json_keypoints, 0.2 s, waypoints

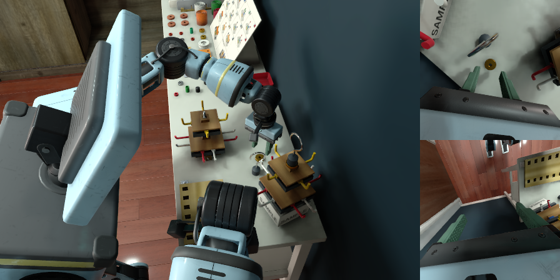R 389 -189 1182, 0 0 -100, 0 100 0, 110. L 579 305 912, 0 0 -100, -67 74 0, 44. Base. Camera 342 -451 1837, 6 66 -75, 99 -13 -3
{"right": {"points": [388.4, -188.8, 1302.4, 388.7, -253.8, 1182.4, 388.7, -123.8, 1182.4]}, "left": {"points": [578.8, 305.1, 1031.6, 557.6, 328.9, 911.6, 600.2, 281.5, 911.6]}, "base": [0.0, 0.0, 0.000]}

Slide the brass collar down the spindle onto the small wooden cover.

{"right": {"points": [388.3, -188.9, 1301.7, 388.4, -253.9, 1181.7, 388.4, -123.9, 1181.7]}, "left": {"points": [578.8, 305.1, 1023.6, 557.4, 328.8, 903.6, 600.4, 281.7, 903.6]}, "base": [-0.1, 0.2, 0.000]}
